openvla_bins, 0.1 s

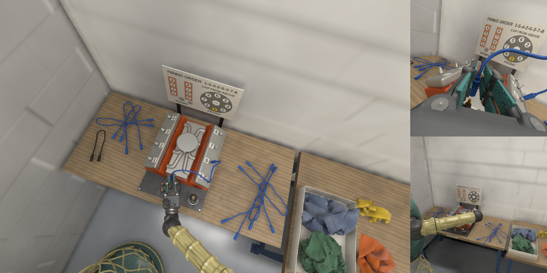R -172 215 1037, -7 -90 43, 100 -4 9, 15. Base. Camera 1303, 6 -40 -91

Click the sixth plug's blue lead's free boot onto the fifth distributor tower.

128 128 128 128 128 128 1 128 128 128
